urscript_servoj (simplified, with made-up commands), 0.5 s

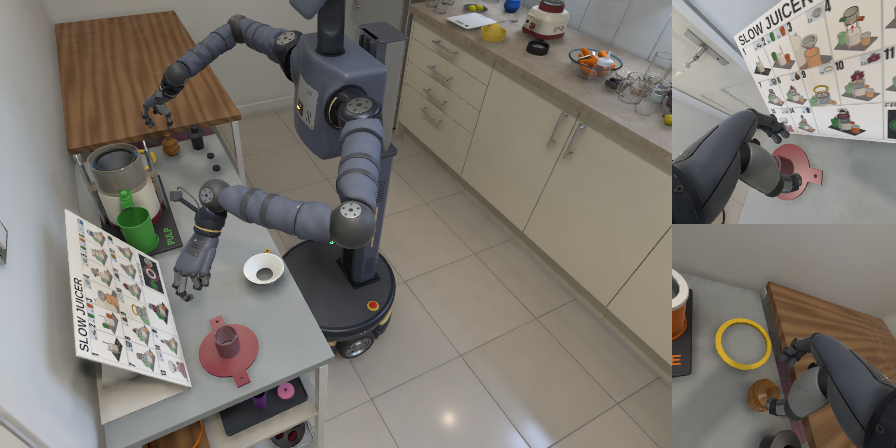R joints 66 79 -79 114 44 -72 83, 497 -442 878, 0 0 -100, 78 -63 0, 54, tips 15 12 125, 24 81 126, 6 81 126, -10 40 66, -21 39 59. L joints 79 62 -86 111 45 -86 91, 547 336 904, 0 0 -100, -78 -63 0, 54, tips 15 -12 125, 24 -82 125, 6 -82 126, -10 -40 66, -21 -39 59. Torso joints 657. Base. Camera 560 1033 1718, -34 -63 -69, -90 44 4
right: servoj([1.1589, 1.3868, -1.3835, 1.9860, 0.7678, -1.2618, 1.4415])
right: rq_move(111)
right: set_thumb([0.015, 0.012, 0.125])
right: set_index([0.024, 0.081, 0.126])
right: set_middle([0.006, 0.081, 0.126])
right: set_ring([-0.010, 0.040, 0.066])
right: set_little([-0.021, 0.039, 0.059])
left: servoj([1.3704, 1.0776, -1.5082, 1.9439, 0.7935, -1.4963, 1.5950])
left: rq_move(111)
left: set_thumb([0.015, -0.012, 0.125])
left: set_index([0.024, -0.082, 0.125])
left: set_middle([0.006, -0.082, 0.126])
left: set_ring([-0.010, -0.040, 0.066])
left: set_little([-0.021, -0.039, 0.059])
set_torso([0.657])
set_base([0.000, 0.000, 0.0000])

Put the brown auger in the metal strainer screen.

right: servoj([1.1254, 1.4066, -1.4008, 1.9825, 0.7343, -1.2834, 1.5424])
right: rq_move(110)
right: set_thumb([0.015, 0.013, 0.125])
right: set_index([0.023, 0.081, 0.125])
right: set_middle([0.006, 0.082, 0.126])
right: set_ring([-0.010, 0.041, 0.066])
left: servoj([1.2647, 1.1662, -1.5304, 1.8494, 0.7471, -1.4965, 1.8003])
set_base([0.000, 0.000, 0.0001])
